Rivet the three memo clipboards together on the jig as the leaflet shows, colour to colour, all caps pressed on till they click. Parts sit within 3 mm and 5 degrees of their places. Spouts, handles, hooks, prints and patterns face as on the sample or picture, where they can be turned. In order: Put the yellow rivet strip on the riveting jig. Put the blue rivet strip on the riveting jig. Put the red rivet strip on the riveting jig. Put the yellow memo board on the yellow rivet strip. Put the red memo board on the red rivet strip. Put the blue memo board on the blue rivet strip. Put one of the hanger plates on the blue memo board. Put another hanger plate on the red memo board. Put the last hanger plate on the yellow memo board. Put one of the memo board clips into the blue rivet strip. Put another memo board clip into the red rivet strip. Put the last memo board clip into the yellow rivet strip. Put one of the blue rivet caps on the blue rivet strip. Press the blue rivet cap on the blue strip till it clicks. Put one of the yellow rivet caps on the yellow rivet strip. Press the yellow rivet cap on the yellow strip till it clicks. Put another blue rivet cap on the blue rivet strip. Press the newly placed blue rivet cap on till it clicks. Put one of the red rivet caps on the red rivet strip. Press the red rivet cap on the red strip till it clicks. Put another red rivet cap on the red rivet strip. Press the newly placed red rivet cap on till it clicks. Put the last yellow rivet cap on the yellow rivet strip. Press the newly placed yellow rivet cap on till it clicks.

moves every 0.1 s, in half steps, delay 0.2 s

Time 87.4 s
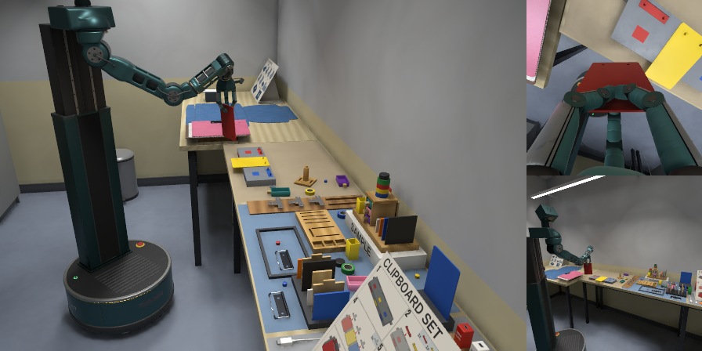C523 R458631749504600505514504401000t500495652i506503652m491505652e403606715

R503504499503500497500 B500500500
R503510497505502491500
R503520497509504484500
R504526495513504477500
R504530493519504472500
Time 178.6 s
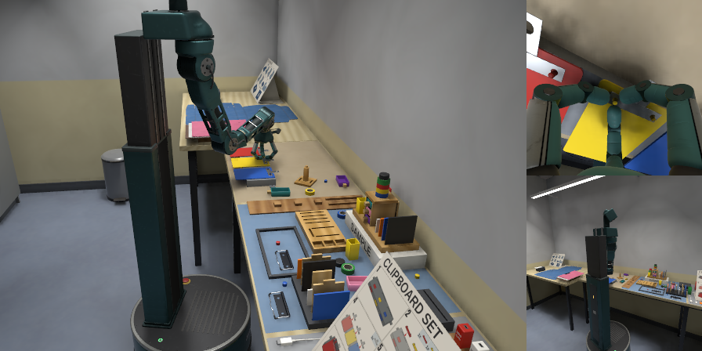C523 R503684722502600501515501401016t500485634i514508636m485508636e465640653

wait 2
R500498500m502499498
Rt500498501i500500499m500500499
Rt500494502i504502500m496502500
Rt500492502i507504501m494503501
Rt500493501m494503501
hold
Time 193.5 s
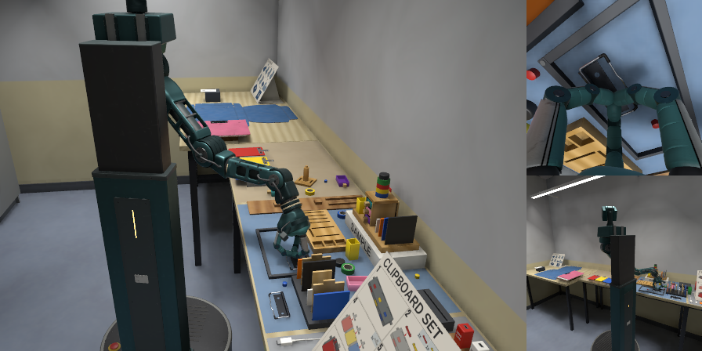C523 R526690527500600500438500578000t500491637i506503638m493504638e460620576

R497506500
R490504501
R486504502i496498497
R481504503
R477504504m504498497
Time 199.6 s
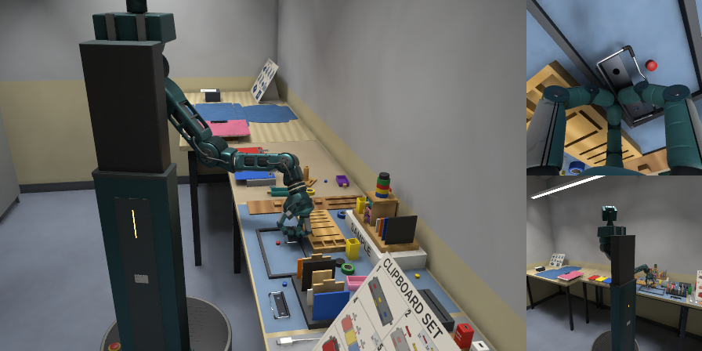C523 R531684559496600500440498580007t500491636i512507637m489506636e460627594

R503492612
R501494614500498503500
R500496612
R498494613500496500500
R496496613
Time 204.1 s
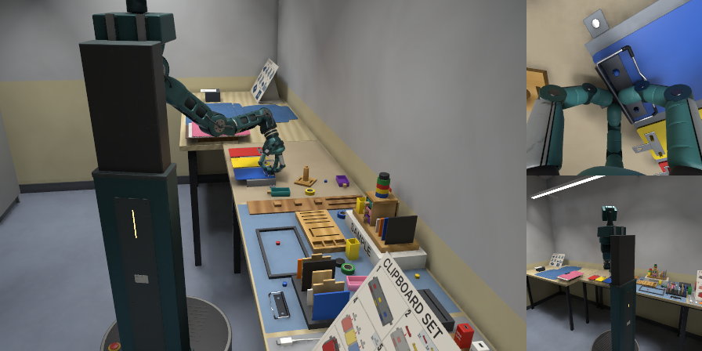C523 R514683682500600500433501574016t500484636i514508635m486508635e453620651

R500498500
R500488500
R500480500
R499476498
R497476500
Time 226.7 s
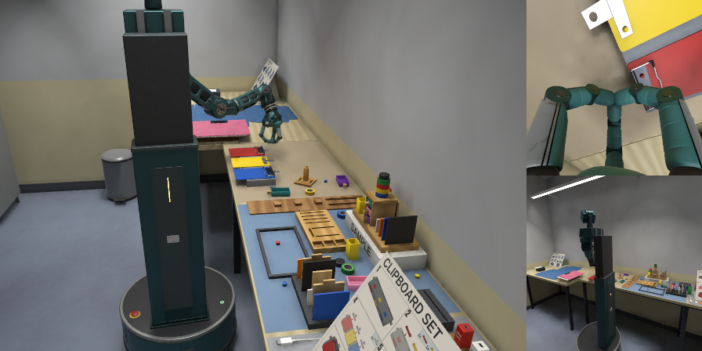C523 R512670738497600501430497572000t500492638i507504638m493504638e450619709

Rt500504498 B464500505
B454500507
Ri496498498 B446499507
B440499507
B435499506
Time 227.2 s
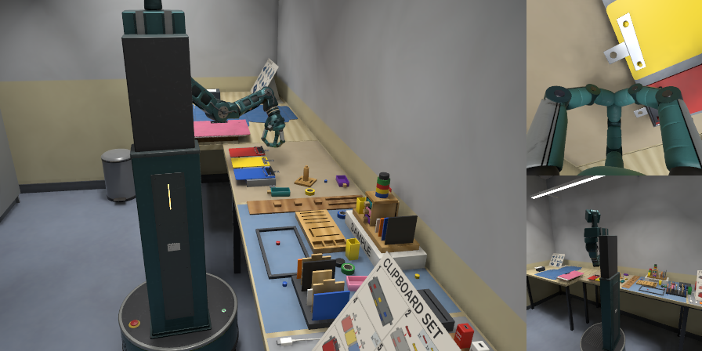C523 R516670718497600501429497570000t500492637i507504637m493504638e454619690

B431499505
B429499505
B429500505
B431500505
B435500506
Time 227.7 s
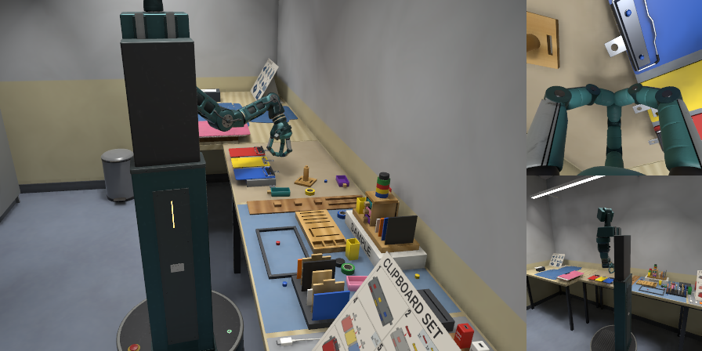C523 R524670684497600501428497569000t500492637i507504637m493504638e462619657

B440499506
B446500505
B454500503
B464500502
R499500503 B475500503
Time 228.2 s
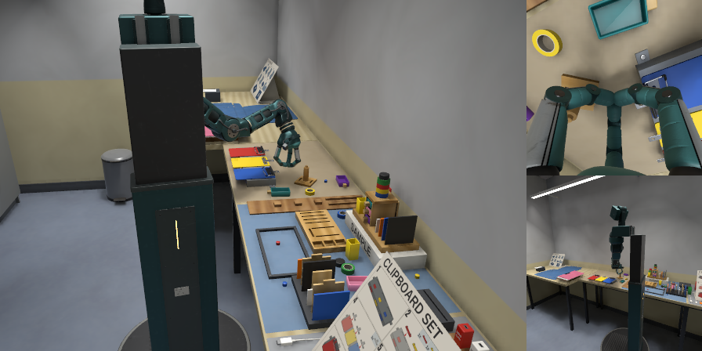C523 R529670660497600501427497568000t500492637i507504637m493504638e469619628

B485500501
B493500499
B492500495
B484500489
B471500482
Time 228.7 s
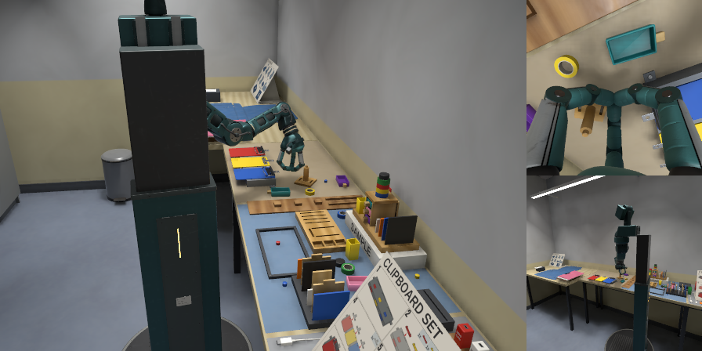C523 R531670653497600501427497568000t500492637i507504637m493504638e471619620

B461501476
B451501471
R502498493 B444501468
B438502465
B434502460
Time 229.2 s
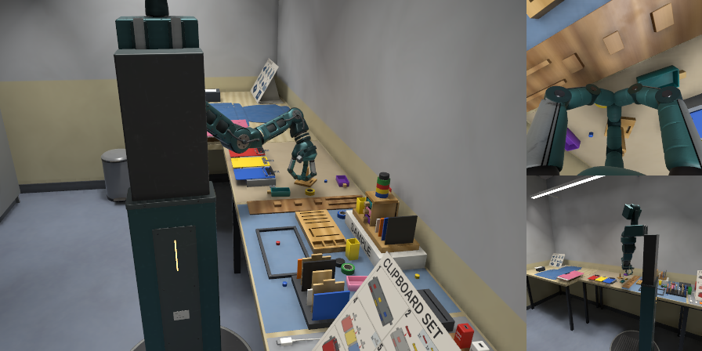C523 R546670619497600501434497575000t500492637i507504637m493504638e481619596

R501500497 B431503459
B430503460
B429503459
B432502462
B436502463
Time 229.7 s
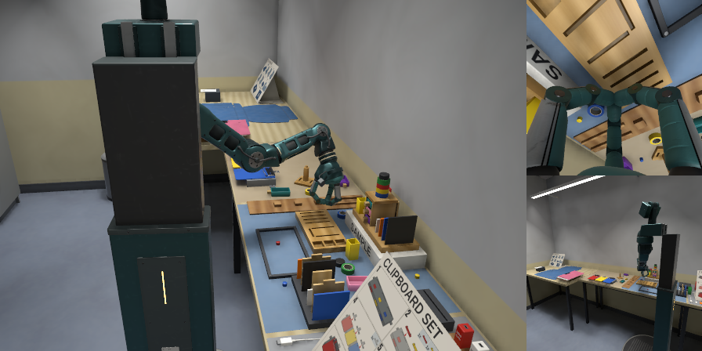C523 R561670565497600502446497584000t500492637i507504637m493504638e494619553

B442502466
B448502469
B457501475
R498500504 B466501481
B477501487
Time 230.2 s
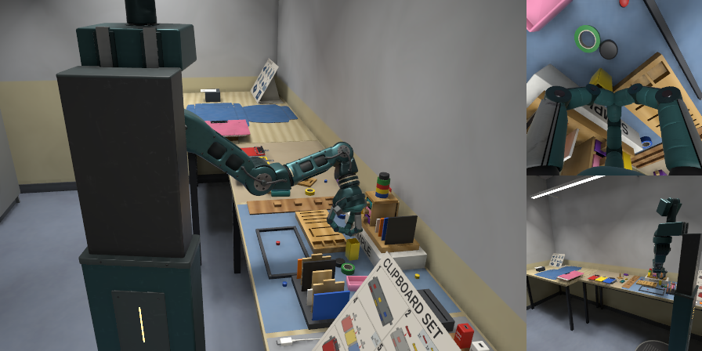C523 R567670523497600503455496589000t500492637i507504637m493504638e499619517

R498500507 B487500493
hold
hold
hold
hold
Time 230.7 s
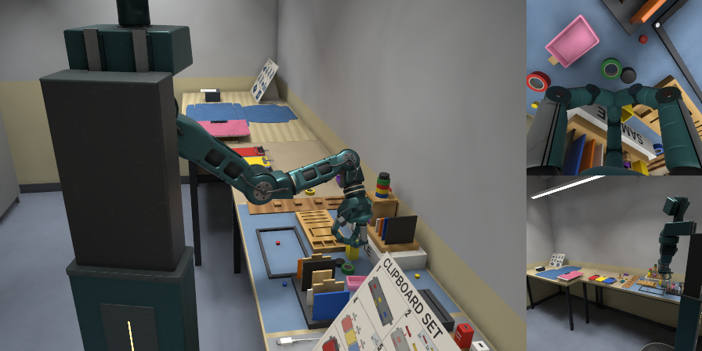C523 R567670517497600502457497590000t500492637i507504637m493504638e500619509

hold
R501502486500498500500 B500500500
R507508474500496500500t500503498
R513518450500492500500
R518524428500488500500
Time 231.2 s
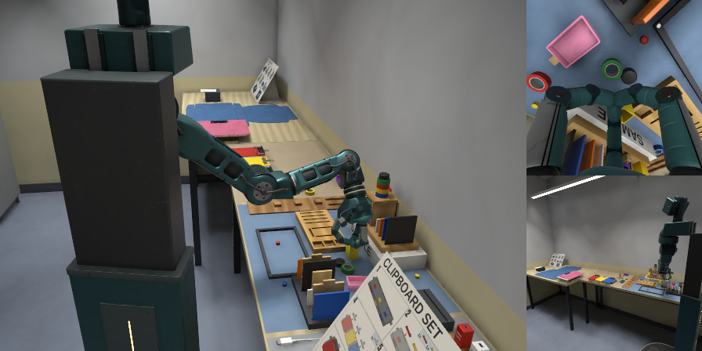C523 R568671515497600502456497590000t500492637i507504637m493504638e500619508

R521530407499486498500
R524530397499484498500
R521532394499484498500
R520530395499484496500
R516528403499484496500
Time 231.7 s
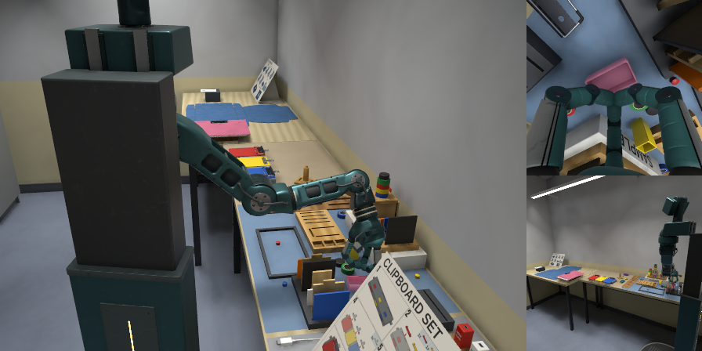C523 R574679489497600501443498582000t500492637i507504637m493504638e500622496

R512524414499486496500
R507518437497490497500
R504512458499494498500
R503506482
hold
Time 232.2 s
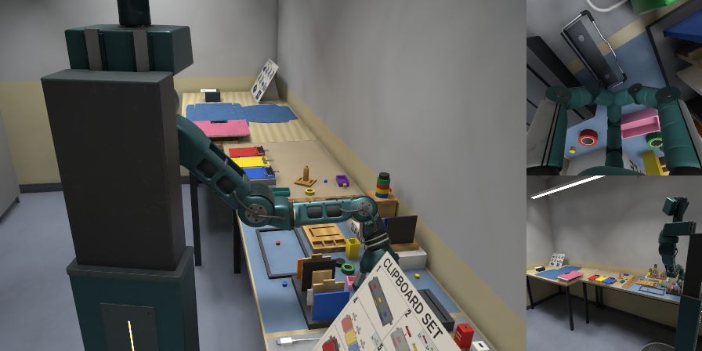C523 R576684472499600500436499577000t500492637i507504637m493504638e499623486

R498500501
hold
Ri497498498
R502500499i497498498
R501504492i497498498
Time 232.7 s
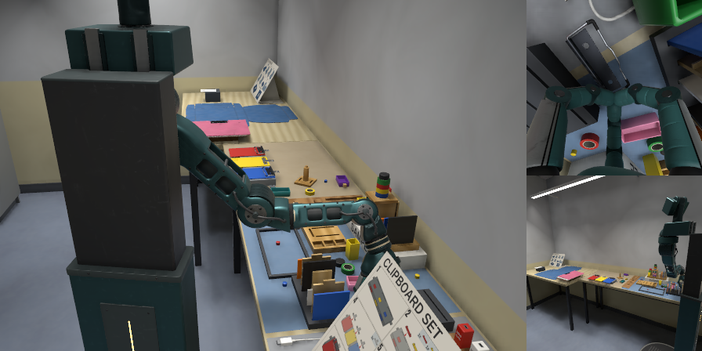C523 R576684471500600500436500577000t500492637i507504637m493504638e499623486

R502510483i497498497
R503518472
R504524468499500498500
R504526471
R503526482
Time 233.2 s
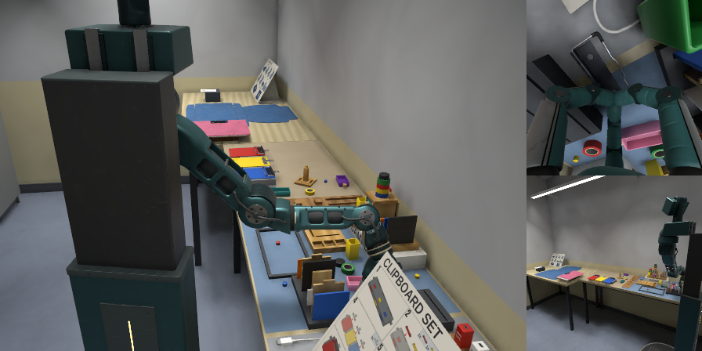C523 R577687466500600500436500577000t500492637i507504637m493504638e500622484

R501518492
R499512498
R497506503
R494506505
R489506512
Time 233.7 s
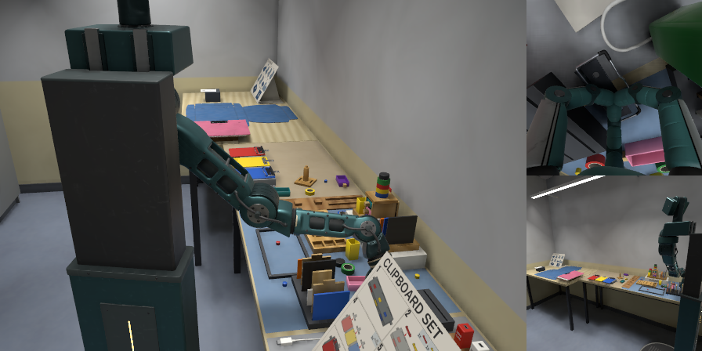C523 R577691464501600500436501577000t500492637i507504637m493504638e501621482

R486504517
R485504520
R487502519500500500500t500503498
R486500517
R487500516
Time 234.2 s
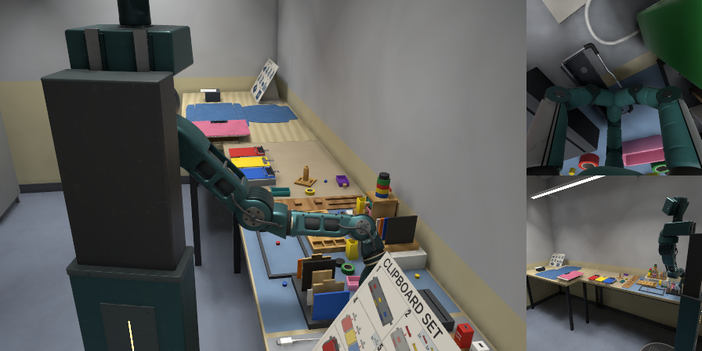C523 R574692468500600500436500577000t500492637i507504637m493504637e498624484

R490500513m504498497
R493500511
R497492505
R498484501
R500484500
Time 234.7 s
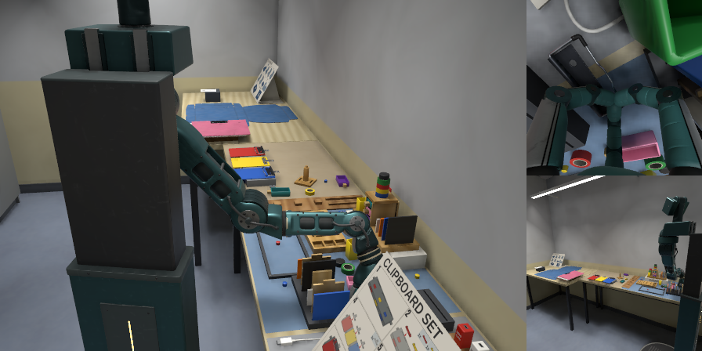C523 R572691470500600500436500577000t500492637i507504637m493504637e495627486

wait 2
Ri497498498
Rt500502498i498499498m503498497
R500498500t500496499i503502499m497501499
R500496500t500484500i513508500m487507500
R502490499t500480500i519511500m481511500
R502488499t500481501i517510501m483510500
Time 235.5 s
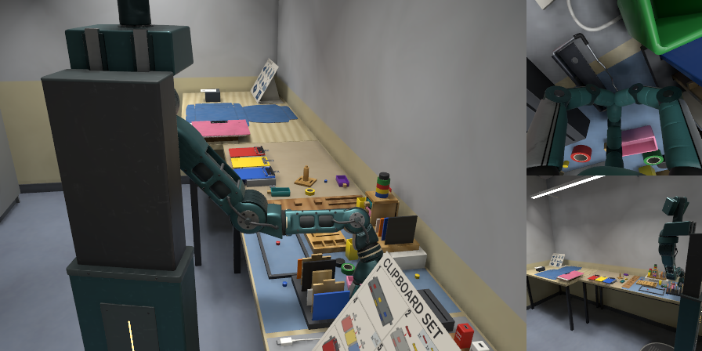C523 R572689470500600500436500577008t500487637i511506636m490506636e495627486

R506484498t500490501
R509484498i509505501
R515484496t500500499
R519486495i504503500
R519490495i499500500
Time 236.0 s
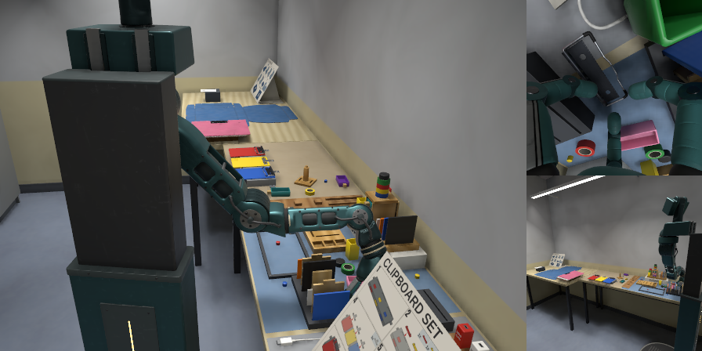C523 R575685470500600500436500577047t500469637i528516637m473515636e497625486

R516496497
R507500499
hold
hold
R500498500
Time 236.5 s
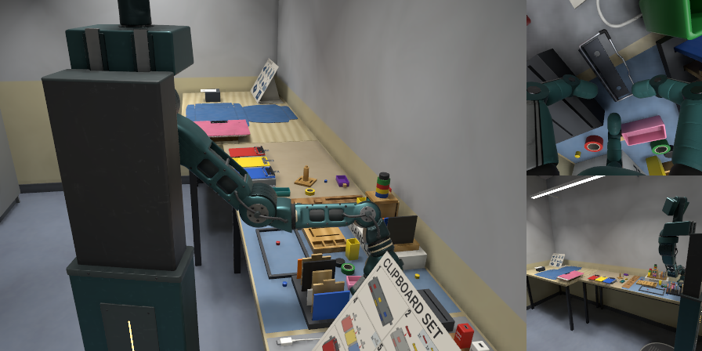C523 R578684469500600500436500577046t500469636i527516637m473516636e500622485

Ri499500500
Rt500503500i495497500m504498500
R499502498
R497504497t500506500i495497500m504498500
R496506495i495497500m504498500
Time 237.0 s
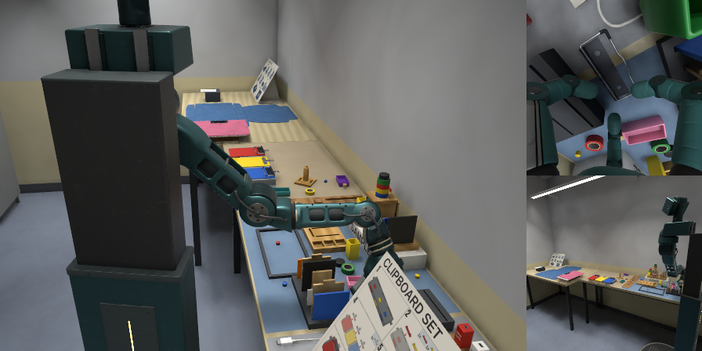C523 R578684469500600500436500577042t500471636i525514637m475515636e501622485

R496506495t500504500i495497500m504498500
R495508494500502500500t500503500i495497500m504498500
R495510494t500503500i495497500m504498500
R494514492t500503500i495497500m504498500
R494514492t500504500i495497500m504498500
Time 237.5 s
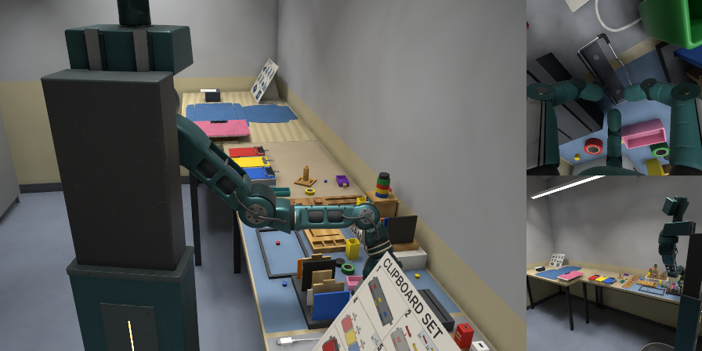C523 R577686468500600500437500577027t500477637i518510637m480511636e500623484

R494514492t500504500i495497500m504498500
R496514493t500504500i495497500m504498500
R496514495t500504500i495497500m504498500
R497512497t500504500i495497499m504498500
R499510498t500505500i495497499m504498500
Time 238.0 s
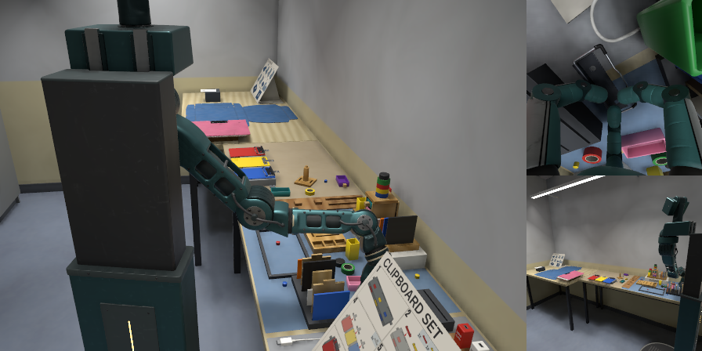C523 R576690466500600500437500577014t500483637i510506637m486508636e499623484

R500508500t500505500i496498500m504497500
R500506500t500505500m504497500
R500506500t500505500i498499500m504497500
Rt500505500m505497500
R497506500t500506499
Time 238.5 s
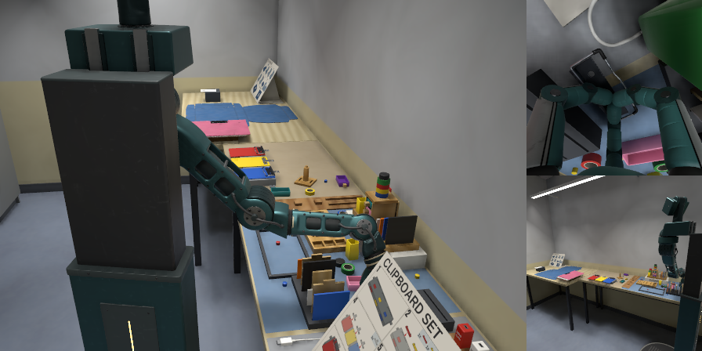C523 R576691466501600500437500577001t500490637i505503637m491505637e499623483

R496508501t500503497i495497496m504498497
R491508505t500504497i495497496m504498497
R488506507m504498497
R486504512
R486504512
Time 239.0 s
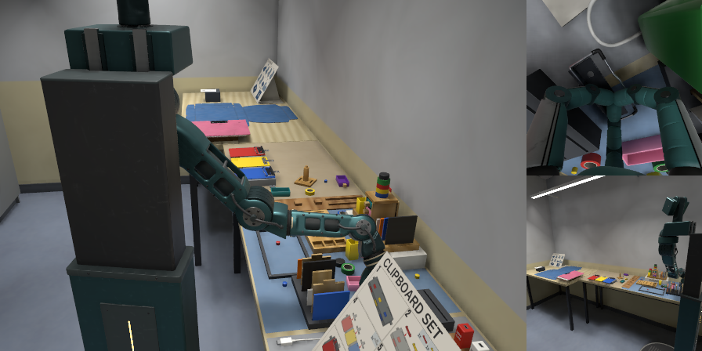C523 R575692466501600500437500577000t500492638i505503637m493504637e498624484

R485504510t500503497
R488504507i496498497
R494498505m503498497
R497490503t500503498m503498498
R498486501
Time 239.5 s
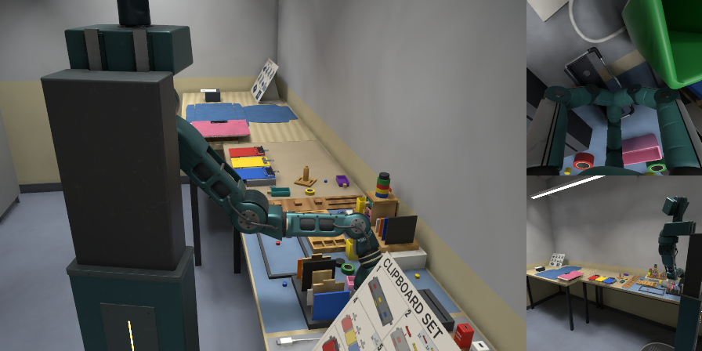C523 R572692468500600500437500577000t500492637i506503637m493504637e495627485

hold
Rt500502498i497498497m503498498
R500498500
Rm502499498
R503496500t500501498i498499498m501499498
